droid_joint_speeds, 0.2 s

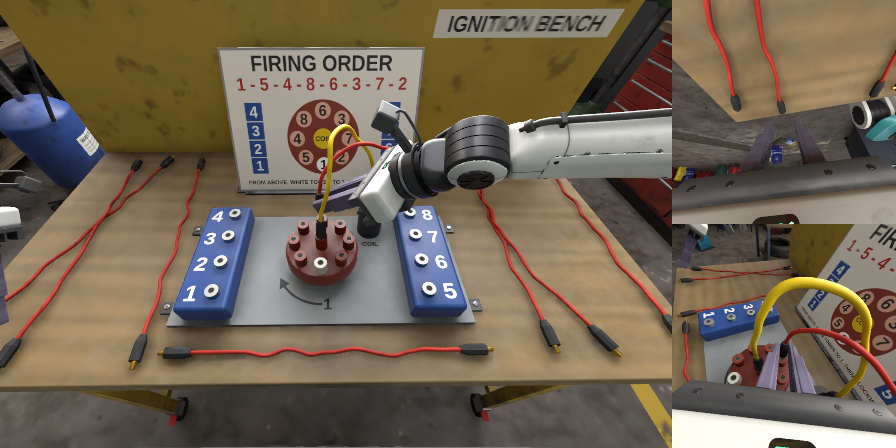R joints 99 40 -108 116 70 -30 28, 490 19 139, 37 66 -66, 87 -49 0, 16. L joints 109 66 -131 74 105 -110 0, 304 533 83, -64 2 -76, -4 -100 0, 38. Torso joints 374. Base. Head 0 50. Camera 147 0 488, 64 0 -77, 0 -100 0

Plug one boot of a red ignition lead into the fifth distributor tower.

[-0.01, -0.02, 0.00, -0.01, -0.02, 0.00, 0.02, 1.00, 0.00, 0.00, 0.00, 0.00, 0.00, 0.00, 0.00, 0.70, 0.000, 0.000, 0.000, 0.00, 0.00, 0.00]
